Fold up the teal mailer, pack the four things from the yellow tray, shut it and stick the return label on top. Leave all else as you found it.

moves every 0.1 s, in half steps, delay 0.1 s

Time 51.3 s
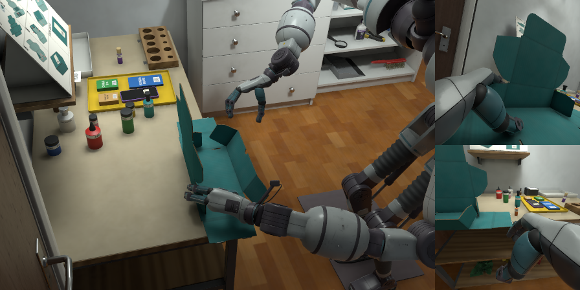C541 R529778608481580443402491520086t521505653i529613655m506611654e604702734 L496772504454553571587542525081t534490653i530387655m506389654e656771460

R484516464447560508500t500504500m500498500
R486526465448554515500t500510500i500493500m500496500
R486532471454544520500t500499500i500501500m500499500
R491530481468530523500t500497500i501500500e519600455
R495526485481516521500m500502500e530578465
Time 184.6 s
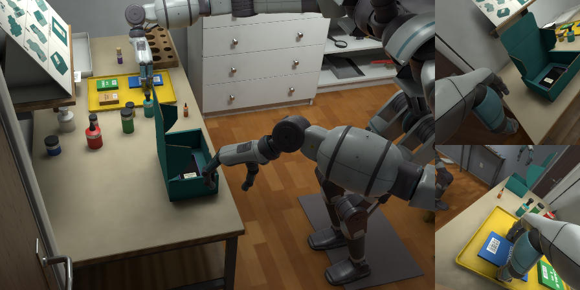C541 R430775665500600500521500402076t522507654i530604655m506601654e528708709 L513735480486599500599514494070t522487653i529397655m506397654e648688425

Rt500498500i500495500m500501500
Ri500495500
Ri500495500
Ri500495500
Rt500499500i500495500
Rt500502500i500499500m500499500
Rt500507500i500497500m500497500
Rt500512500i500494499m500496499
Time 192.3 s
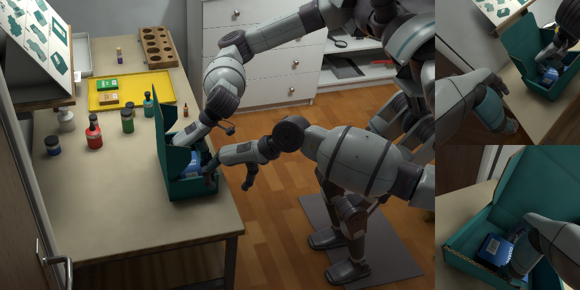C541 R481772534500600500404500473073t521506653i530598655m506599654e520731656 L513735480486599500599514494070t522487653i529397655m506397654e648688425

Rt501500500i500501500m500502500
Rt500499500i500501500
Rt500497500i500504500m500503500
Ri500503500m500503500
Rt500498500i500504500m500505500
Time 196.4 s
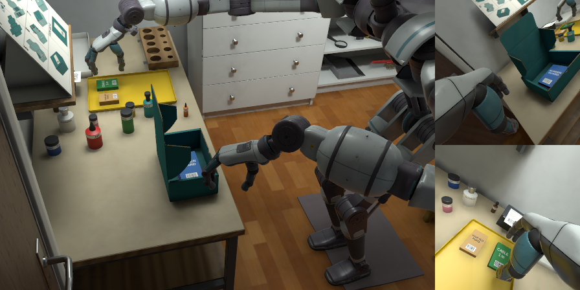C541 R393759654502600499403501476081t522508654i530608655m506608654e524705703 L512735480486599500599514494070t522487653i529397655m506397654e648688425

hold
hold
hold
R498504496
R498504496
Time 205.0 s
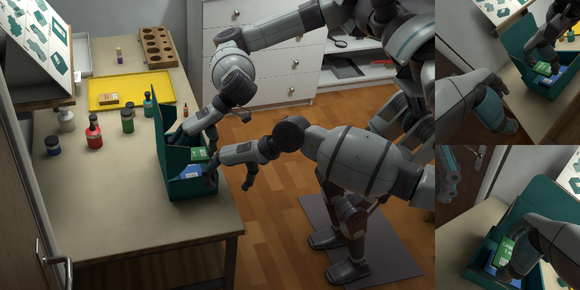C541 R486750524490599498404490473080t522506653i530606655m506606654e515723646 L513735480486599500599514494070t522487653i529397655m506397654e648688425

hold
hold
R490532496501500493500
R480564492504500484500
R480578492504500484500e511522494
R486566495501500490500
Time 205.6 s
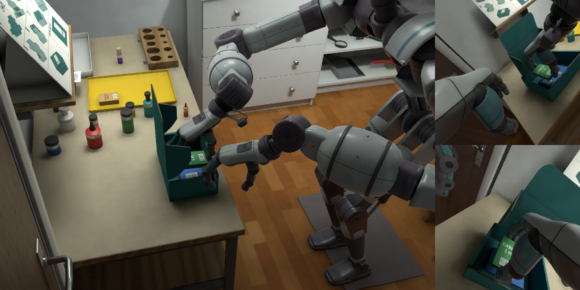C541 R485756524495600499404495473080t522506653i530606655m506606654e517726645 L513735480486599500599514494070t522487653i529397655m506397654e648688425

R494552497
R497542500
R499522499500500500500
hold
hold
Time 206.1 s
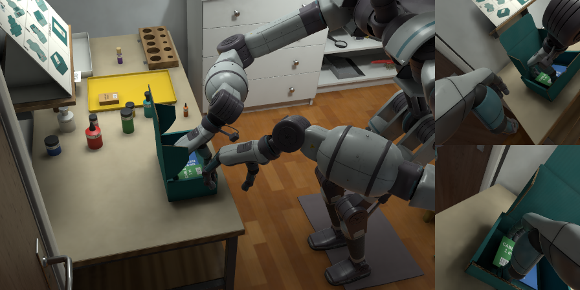C541 R483769523500600500404500473080t522506653i530606655m506606654e519730645 L513735480486599500599514494070t522487653i529397655m506397654e648688425

hold
Rt501509500i499494500m500497500
Rt500503500i500498500m500499500
Rt500499500i500501500m500501500
hold
Rt500499500i500501500m500501500
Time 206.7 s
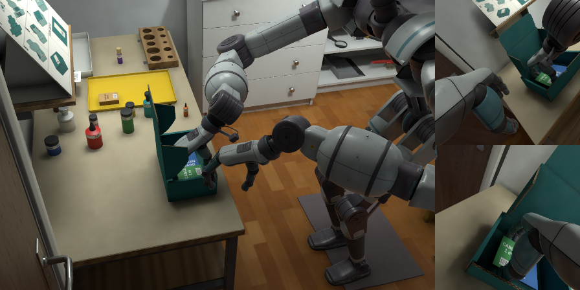C541 R483769523500600500404500473082t522505653i529607655m506607654e519730645 L513735480486599500599514494070t522487653i529397655m506397654e648688425

Rt500499500i500501500m500501500
Rt500497500i500502500m500503500
Ri500502500
Rt500496500m500504499
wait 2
Rt500496499m500503500
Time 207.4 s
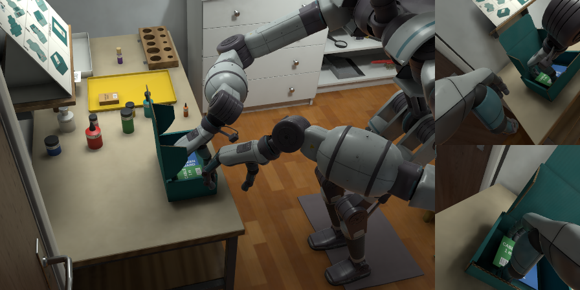C541 R483769523500600500404500473086t521503654i530610655m506609654e519730645 L513735480486599500599514494070t522487653i529397655m506397654e648688425

R500492500
R503458503500500503500
R509420505499500507500e482466502
R529400510496500513500t500496500e481462509
R550404519495500514500t501500500i500501500m500501500e486470515
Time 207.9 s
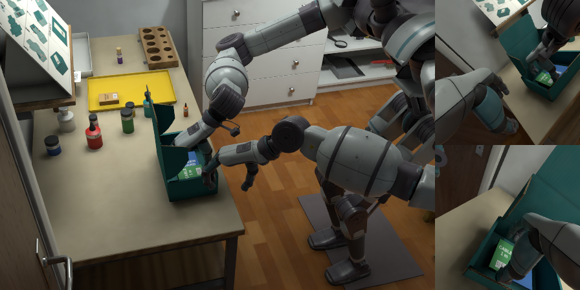C541 R483761523498600499404497473090t521501653i530610655m506612654e517727645 L512735480486599500599514494070t522487653i529397655m506397654e648688425

R574426532496498513500t500502500i500502500e494486524
R584452550499500513500t500504500e499498537
R574478573499500510500e504506558
R548490596499500507500e508504586
R513496618e513498616
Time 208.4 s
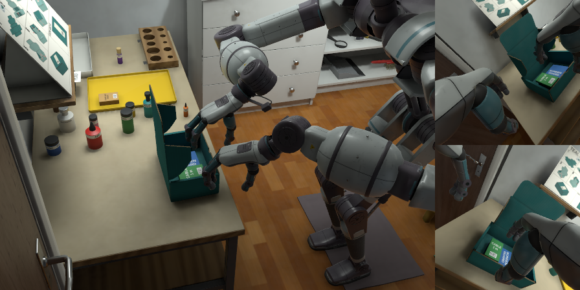C541 R501743536484599495405483473089t522503653i530612655m506613654e517724660 L513735479486599501599514494070t522487653i529397655m506397654e648688425

R486496631e521488636
R470498636e530478647
R465496636e539470647
R460492632503500497500e544462644
R454486629501500496500e551456634
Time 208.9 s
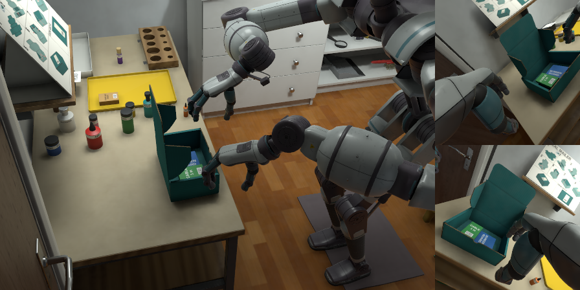C541 R497742570483598495405482473089t522503653i530612655m506613654e525718697 L513735480486599500599514494070t522487653i529397655m506397654e648688425

R444484623503500494500e552450624
R434486613503500494500e551450607
R415492595503502494500e540456578
R397500576501502493500e528468550
R382506560501502493500e509478522
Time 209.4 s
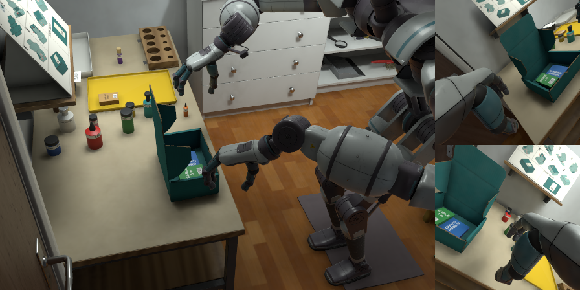C541 R479739599488599497405488473089t522503653i530612655m506613654e537707721 L513735480486599500599514494070t522487653i529397655m506397654e648688425

R372508548501502493500e496486502 L499502499
R369512542500504494500e487492488
R367510544501504496500
R369512545503502494500
R367512544501502496500
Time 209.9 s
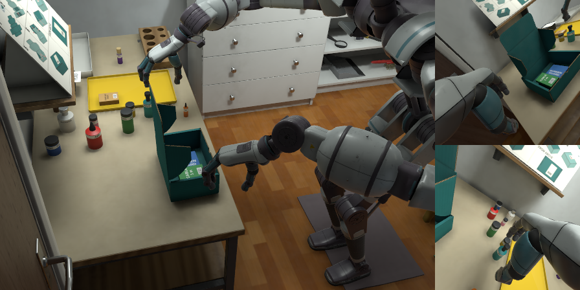C541 R450741611495600498403494475089t522503653i530612655m506613654e535705719 L513735480486599500599514494070t522487653i529397655m506397654e648688425

R369516542501502496500e469496457
R372522542503504497500e465496452
R377536539501502499500e467504448
R387556534501502499500e469514442
R392572534e472518439
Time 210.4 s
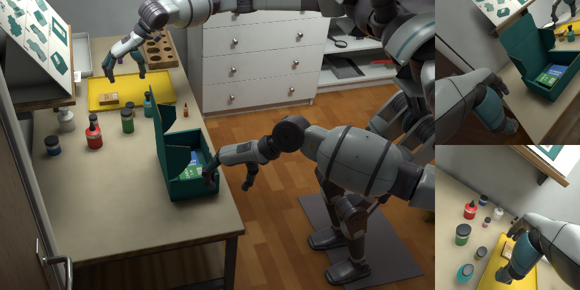C541 R416746623501600499403501476089t522503653i530612655m506613654e526704708 L513735480486599500599514494070t522487653i529397655m506397654e648688425

R405580529e476520440
R443558518502500504500
R480522504
hold
hold
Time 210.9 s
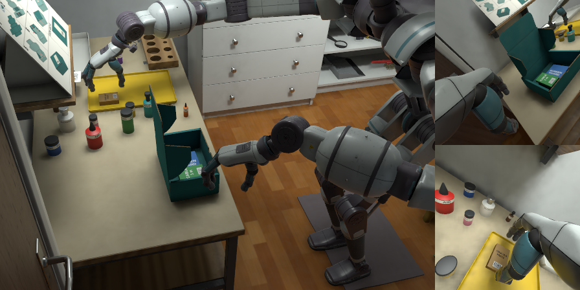C541 R397760630501600500403501476089t522503653i530612655m506613654e521707696 L512735480486599500599514494070t522487653i529397655m506397654e648688425

hold
R499504499
R499504499
R500502497
hold
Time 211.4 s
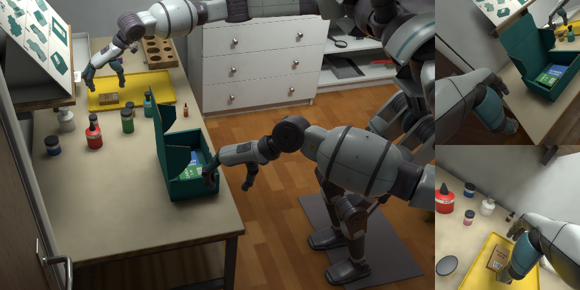C541 R397761630500600500403500476089t522503653i530612655m506613654e521708696 L512735480486599500599514494070t522487653i529397655m506397654e648688425

hold
hold
R499526501
R500548503500498500500
R503556503
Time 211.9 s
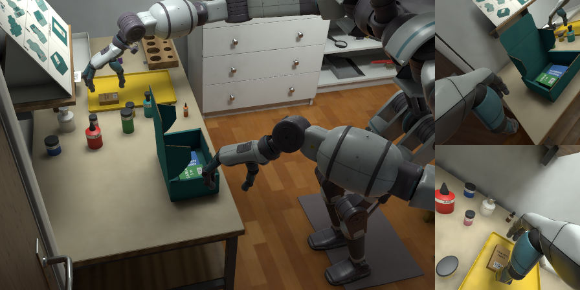C541 R397764630500600500403500476089t522503653i530612655m506613654e521710695 L513735480486599500599514494070t522487653i529397655m506397654e648688425

R501544501
R501536501
R500530500
R500520500
hold
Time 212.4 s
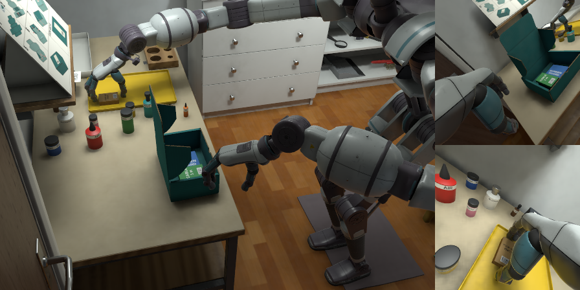C541 R398773630500600500403500476089t522503653i530612655m506613654e522713694 L513735480486599500599514494070t522487653i529397655m506397654e648688425

hold
hold
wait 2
R501496501
L501500501
hold
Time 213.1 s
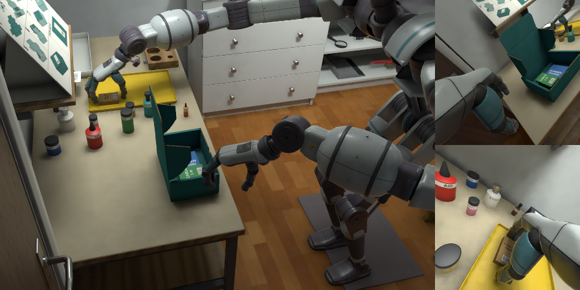C541 R398774630500600500403500476089t522503653i530612655m506613654e522714694 L513735480486599500599514494070t522487653i529397655m506397654e648688425

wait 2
Rt500503500i500498500m500497500
Rt500506500i500495500m500495500
hold
Rt500505500i500495500m500495500
Rt500505500i500495500m500495500
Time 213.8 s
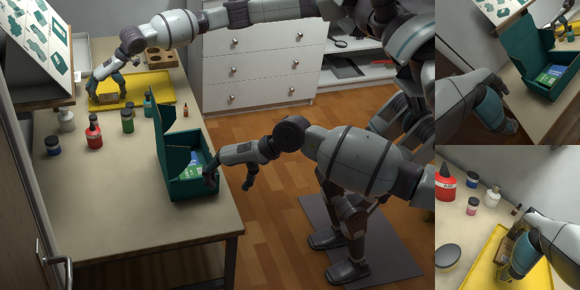C541 R398774630500600500403500476081t522508653i530608655m506609654e522713694 L513735480486599500599514494070t522487653i529397655m506397654e648688425

Rt500505500i500495500m500495500
Rt500505500i500495500m500495500
Rt499500500i501500500m500500501
Rt500505500i500498500m500499500
Rt500510500i500495500m500498500
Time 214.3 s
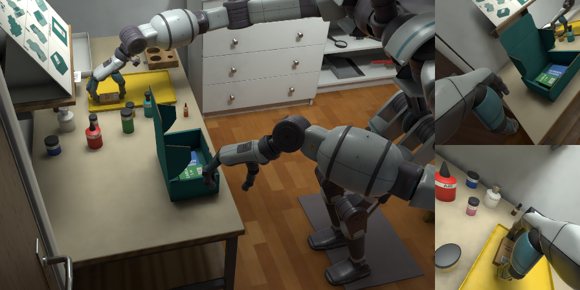C541 R398774630500600500403500476073t521511653i530604655m506604655e522713694 L513735480486599500599514494070t522487653i529397655m506397654e648688425

Rt501513500i500492500m500496499
hold
Rt501512499i500491499m500495499
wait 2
R503466500
R510430498e498470520
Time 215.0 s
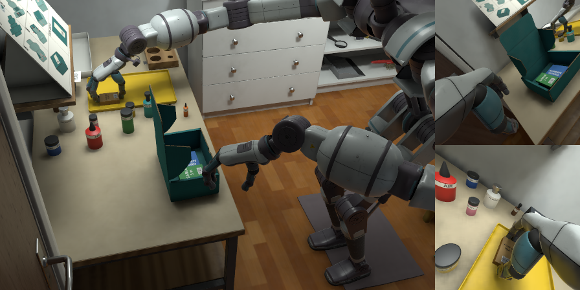C541 R398774630500600500403500476070t522513653i530602654m506603654e522713694 L513735480486599500599514494070t522487653i529397655m506397654e648688425

R522402493e501460531
R539400487e506464535
R556398481e512468541
R573404474e515470543
R589422468500500500500e520478546
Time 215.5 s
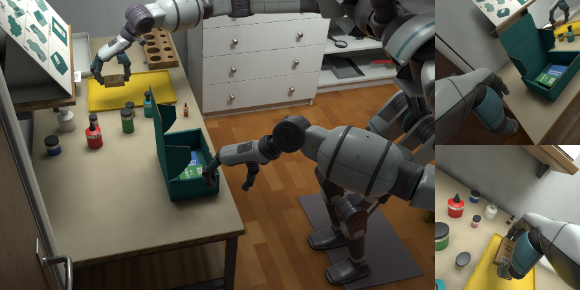C541 R409746626499600500403499476070t522513653i530602654m506603654e524704705 L513735480486599500599514494070t522487653i529397655m506397654e648688425

R602444466499498501500e525486547
R613470460499498501500e530496547
R620488458497498503500e532502545
R624498457499498504500e531506540
R627500457499498504500e528506534
